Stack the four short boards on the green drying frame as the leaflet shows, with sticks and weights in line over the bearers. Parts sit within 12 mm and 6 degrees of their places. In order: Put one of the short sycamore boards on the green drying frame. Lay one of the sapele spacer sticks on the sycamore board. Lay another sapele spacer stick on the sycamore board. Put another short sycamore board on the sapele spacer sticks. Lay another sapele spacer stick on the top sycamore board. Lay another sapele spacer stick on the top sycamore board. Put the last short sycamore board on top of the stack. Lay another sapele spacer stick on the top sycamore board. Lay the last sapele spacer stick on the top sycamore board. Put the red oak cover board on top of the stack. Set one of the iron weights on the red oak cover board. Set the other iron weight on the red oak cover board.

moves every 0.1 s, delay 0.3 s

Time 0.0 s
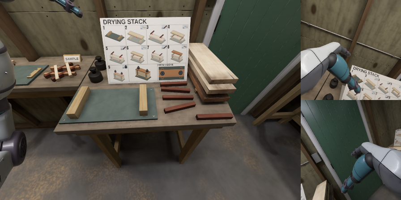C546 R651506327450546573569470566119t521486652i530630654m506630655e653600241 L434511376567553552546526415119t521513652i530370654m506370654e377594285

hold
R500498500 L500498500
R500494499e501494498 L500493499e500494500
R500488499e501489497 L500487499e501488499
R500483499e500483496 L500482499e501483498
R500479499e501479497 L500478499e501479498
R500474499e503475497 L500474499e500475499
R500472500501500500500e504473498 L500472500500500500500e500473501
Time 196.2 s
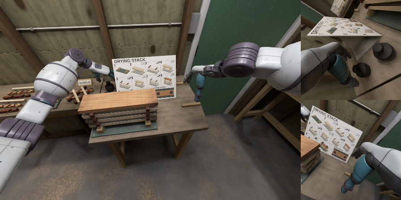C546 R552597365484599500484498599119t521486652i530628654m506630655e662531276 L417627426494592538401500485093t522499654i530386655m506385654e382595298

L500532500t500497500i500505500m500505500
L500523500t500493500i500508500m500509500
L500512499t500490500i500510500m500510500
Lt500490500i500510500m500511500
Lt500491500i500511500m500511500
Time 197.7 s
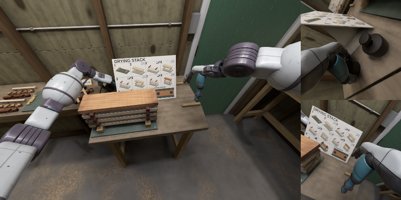C546 R552597365484599500484498599119t521486652i530628654m506630655e662531276 L417644425494592538401500485058t522483653i530404655m506405655e385601296

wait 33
L499491500
L498480498
R500499500 L496465493
L493454486501501500500
L491449475501503500500e476487487
L492451467500504500500e473489483
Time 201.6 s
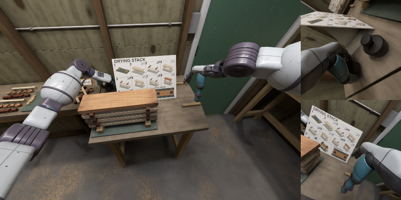C546 R552597365484599500484498599119t521486652i530628654m506630655e662531275 L416638424494592538401500485058t523484654i530404655m506406655e383600294

L497455463500506500500t500460490m501514495e474491481
L504460461499507499500e478494482
L512461462499507499500e482494485
L521463462499508500500e487495488
L530468464499508500500e492497493
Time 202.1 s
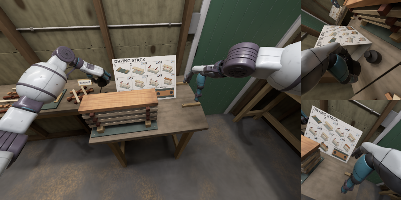C546 R552597365484599500484498599119t521486652i530628654m506630655e662531276 L414615408497592539400500493058t523484654i530404655m506406655e370595286

L535469467500508499500e496497497
L539473470499508499500e500499501
L542475473499508499500e504499506
L546478474499508500500e508500509
L547479476500507500500e511500511
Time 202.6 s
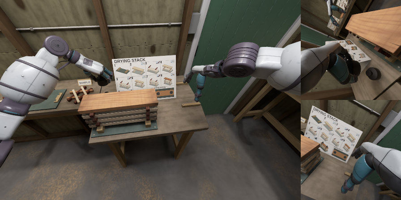C546 R552597365484599500484498599119t521486652i530628654m506630655e662531276 L429600391502592539400499507058t523484654i530404655m506406655e366594282

L548481477500507499500e513501514
L549484477499508499500e515502515
L549485477499507500500e517502516
L549485478500505500500e518501516
L549489477500504500500e518503515
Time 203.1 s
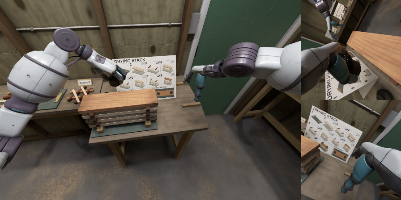C546 R552597365484599500484498599119t521486652i530628654m506630655e662531276 L454592378507592538402500520058t523484654i530404655m506406655e371595288

L549490476t499460490e519504515
L548492474e519505513
L545496473e518507510
L536501474e514509505
L526504477e509509501
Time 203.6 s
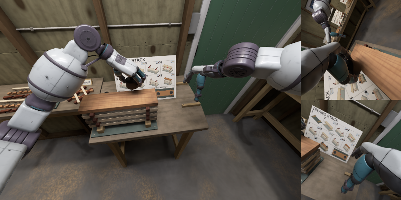C546 R552597365484599500484498599119t521486652i530628654m506630655e662531276 L480588367509592537403499526058t522484653i530404655m506406655e381596296

L514506484e503508497
L506505491e500506497
L501502496e499503498
Le499501499
hold
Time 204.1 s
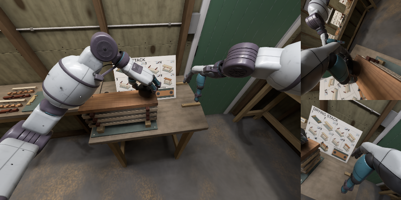C546 R552597365484599500484498599119t521486652i530628654m506630655e662531276 L492591357509592538403499525058t522484653i530404655m506405655e386601297

hold
hold
hold
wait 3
L501496498
hold
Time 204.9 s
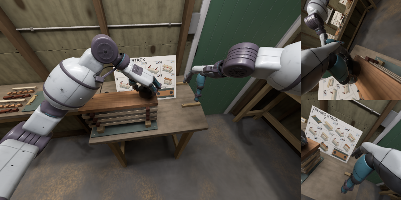C546 R552598365484599500484498599119t521486652i530628654m506630655e662531276 L492592357510592537403500526058t522484653i530404655m506405655e386601297

hold
hold
hold
hold
hold
hold
hold
hold
Lt502460491m501515496
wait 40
L499502499
L499508500
L500509500
L500504499
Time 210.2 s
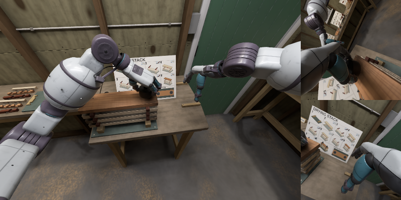C546 R552598365484599500484498599119t521486652i530628654m506630655e662531276 L493592357510592537403500526058t522484653i530404655m506406655e386601296

L500500499
hold
hold
hold
hold
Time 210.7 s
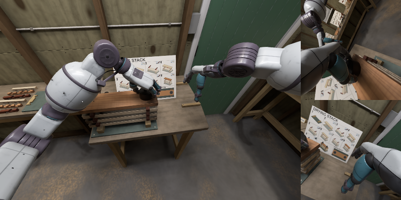C546 R552597365484599500484498599119t521486652i530628654m506630655e662531276 L493596357510592537403500526058t522484653i530404655m506406655e386603295

Lt502464493i499525495m500514496
L500500499t501483498i499511498m500506498
Lt500501500i500499500m501500500
Lm500499500
Li500499500
Lt500499500m500499500
Lt500501500i500498500m500498500
Lt500504500i500495500m501494500
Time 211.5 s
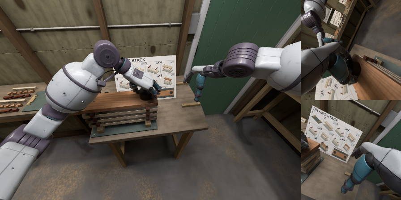C546 R552598365484599500484498599119t521486652i530628654m506630655e662531276 L493596357510592537403500526064t522487654i530402655m506403655e386603295

Lt500506500i500491500m500491500
Lt500504500i500493500
Lt500501500i500498500m499497500
Lt500498500
hold
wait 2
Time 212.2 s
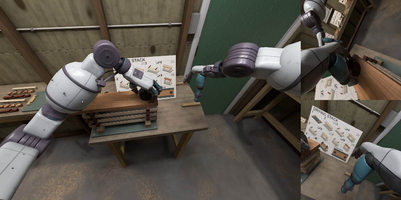C546 R552597365484599500484498599119t521486652i530628654m506630655e662531276 L493596357510592537403500526074t522490654i530395655m506395655e386603295

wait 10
L500489500t500504500i500496500m500496500
L500476500t500502500i500498500m500497500
L499462501t500505500i500495500m500495500
L496456502t500507500i500494500m500494500
L484458509
L469467518
L458482524499502500500
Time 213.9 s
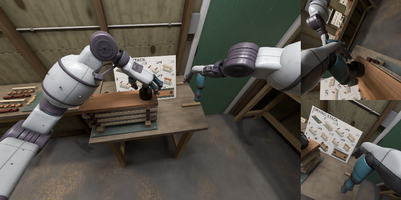C546 R552597365484599500484498599119t521486652i530628654m506630655e662531276 L492584357510592538403500526083t522493654i530390655m506390655e387596301

L453494526499504500500
L453506527499506500500m500499500
L454514526500508500500
L456522525500509501500
L458526523500509501500
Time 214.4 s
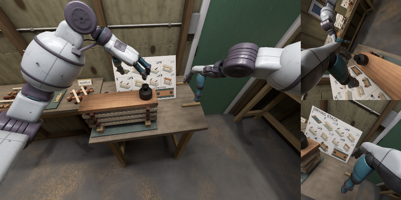C546 R552598365484599500484498599119t521486652i530628654m506630655e662531276 L474573368512592536405500530092t522499654i530387655m506386655e379589300

L460530522499509501500
L461533521499508501500
L462534521500508502500
L463536520500509502500
L465537519500509501500
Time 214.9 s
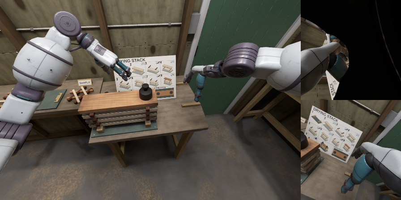C546 R552597365484599500484498599119t521486652i530628654m506630655e662531276 L451586380518593533411501546092t522499654i530387655m506386655e375590295

L466539519499507501500
L468541518500504502500
L470542516500502502500
L476542512
L482539509
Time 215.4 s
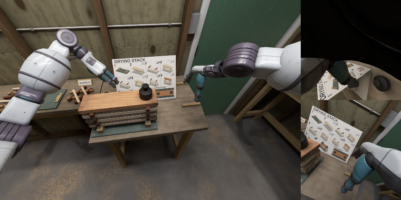C546 R552597365484599500484498599119t521486652i530628654m506630655e662531276 L432605390523593529419502559092t522499654i530387655m506386655e375591295

L490532506
L496523503501500501500
L499512501
hold
hold
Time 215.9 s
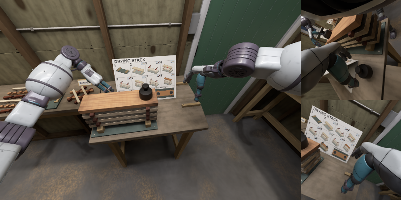C546 R552597365484599500484498599119t521486652i530628654m506630655e662531276 L422625395522593528420501560092t522499654i530387655m506386655e377595294

hold
hold
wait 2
L501501500
hold
L500500501
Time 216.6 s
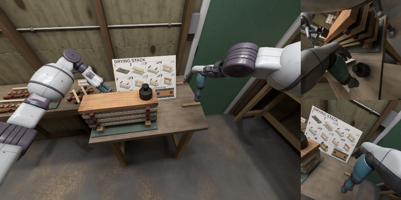C546 R552597365484599500484498599119t521486652i530628654m506630655e662531276 L421627395522593529420500560092t522499654i530387655m506386655e377595293

hold
L500500500
hold
hold
hold
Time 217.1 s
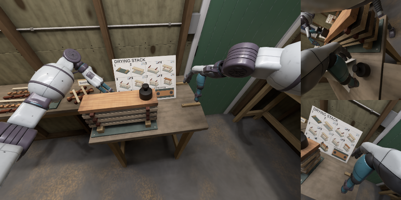C546 R552597365484599500484498599119t521486652i530628654m506630655e662531276 L422627395522593529420500560092t522499654i530387655m506386655e377595293

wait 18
L500501500
L500509500500500501500e498500499
L499519499
L499529499
L500535499i500501500m500501500
L500532500t500496500i500504500m500505500
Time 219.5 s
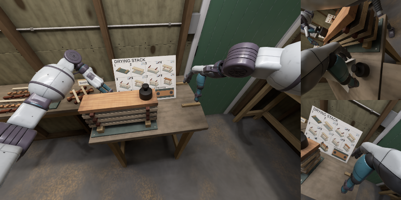C546 R552597365484599500484498599119t521486652i530628654m506630655e662531276 L421631395521593529420499560092t522499654i530387655m506386655e376596293

L500524500t500493500i500508500m500508500
L500511500t500490500i500510500m500510500
L500505499t500490500i500511500m500511500
Lt500490500i500511500m500511500
Lt500491500i500511500m500511500
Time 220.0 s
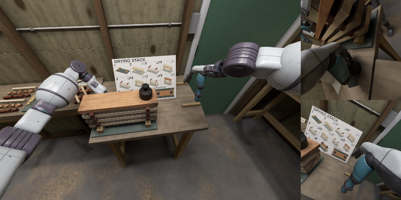C546 R552597365484599500484498599119t521486652i530628654m506630655e662531276 L421644395521594529420500560078t522492654i530394655m506393655e379601291

Lt500491500i499500500m500511500
Lt500496499i499504499m500502499
Lt501481498i499514498m500505498
Lt502467493i500524495m501510496
Lt503462492i500526495m501513496
Lt503460491i500528494m501516496
hold
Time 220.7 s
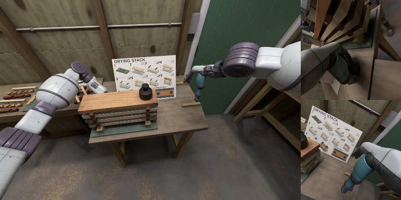C546 R552597365484599500484498599119t521486652i530628654m506630655e662531276 L421644395521593529420499560059t522483653i530403655m506404654e379601291

Li499528494
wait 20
L499488500
L499474500
L500455501500499500500
L501441498500497500500
L502437494501491500500e484484497
L501439490500486500500e480487489
